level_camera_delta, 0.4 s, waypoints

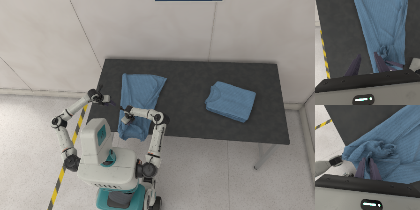R -386 1712 863, -19 97 11, 66 5 75, 17. L -516 1582 965, 20 95 24, 98 -18 -12, 51. Base. Camera 2553, -8 86 51, 100 9 0

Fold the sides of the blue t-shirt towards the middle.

R500493500499500501509 L501500499500500500500 B500500500
